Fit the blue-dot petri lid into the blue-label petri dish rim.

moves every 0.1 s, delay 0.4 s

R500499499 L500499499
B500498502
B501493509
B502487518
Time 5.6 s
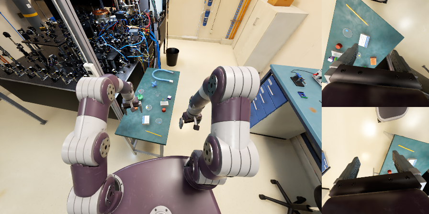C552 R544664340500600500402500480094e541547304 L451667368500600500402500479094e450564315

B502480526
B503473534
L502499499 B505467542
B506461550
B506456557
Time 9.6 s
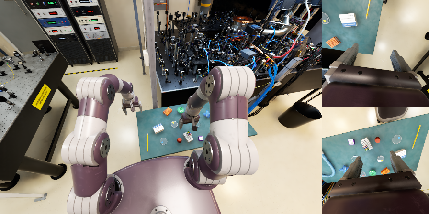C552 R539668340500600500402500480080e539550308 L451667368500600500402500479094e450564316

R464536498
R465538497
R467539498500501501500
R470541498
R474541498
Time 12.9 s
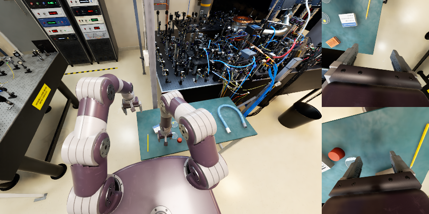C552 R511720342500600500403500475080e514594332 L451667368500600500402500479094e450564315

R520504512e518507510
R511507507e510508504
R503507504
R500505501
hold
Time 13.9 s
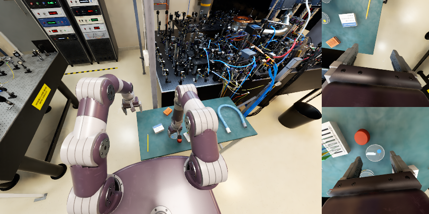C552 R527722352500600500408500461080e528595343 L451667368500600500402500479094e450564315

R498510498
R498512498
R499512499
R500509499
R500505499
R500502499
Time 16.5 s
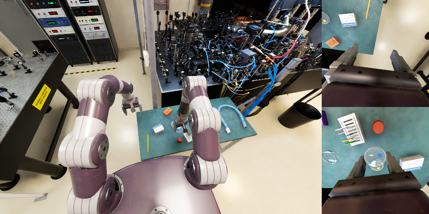C552 R541711362500600500408500461059e540586346 L451668368500600500402500479094e450565315

R548501516
R547502515
R541505512
R534509510
R521515506
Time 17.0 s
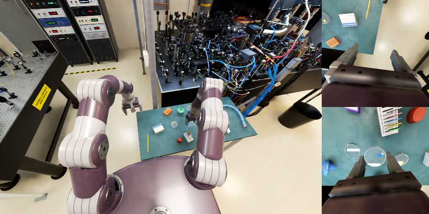C552 R566711374499600500408499461059e558590345 L451668368500600500402500479094e450565314

R510518503
R504515500
R501509499
R499505499
hold
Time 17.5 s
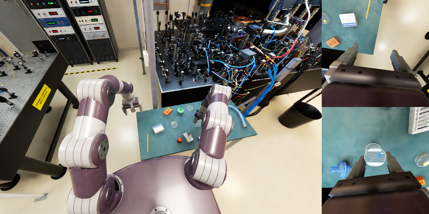C552 R581718378500600500408500461059e567600345 L451668368500600500402500479094e449565314

R499500499
R499500499
hold
hold
hold
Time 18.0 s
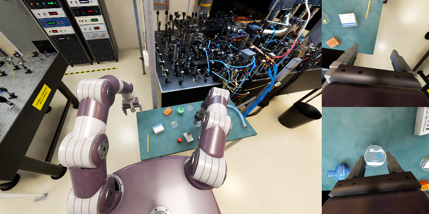C552 R581721379500600500408500461059e568603345 L451668368500600500402500479094e450565315

hold
hold
R499498499
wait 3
R499500499
R500502499
R500503500
R500503500
R500503500
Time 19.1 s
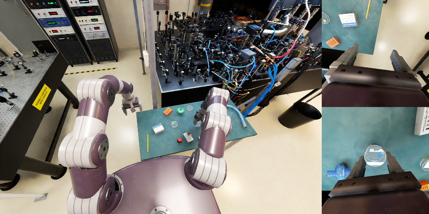C552 R581721379500600500408500461059e568604345 L451668368500600500402500479094e450565315

R500504499
R500504499
R500503499
R499503499
R499503499
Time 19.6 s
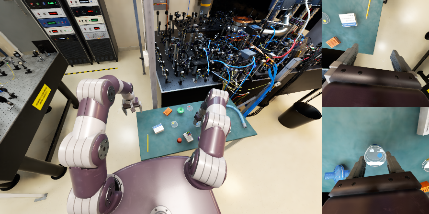C552 R582724379500600500408500461059e568606346 L451668368500600500402500479094e450565314

R499503499
R499503499
R499502499
R500502499
R500502499
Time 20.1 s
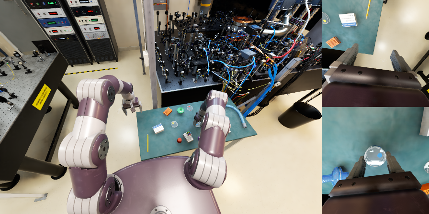C552 R582726379500600500408500461059e568609346 L451668368500600500402500479094e450565314

R499502499
R499501499
R499499499
hold
hold
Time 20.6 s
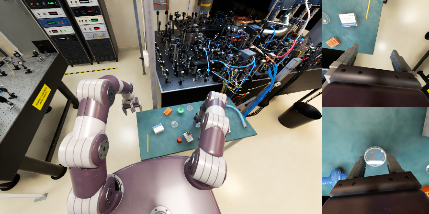C552 R582728379500600500408500461059e568610346 L451668368500600500402500479094e450565315

hold
hold
hold
R499499498500500500517
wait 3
R500497499
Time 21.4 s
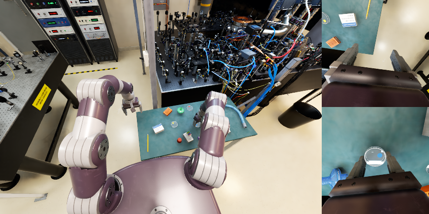C552 R582728379500600500408500461061e568610346 L451668368500600500402500479094e450565315

R500493499
R499488499
R499479500
R499471499
R500467500
R500467500
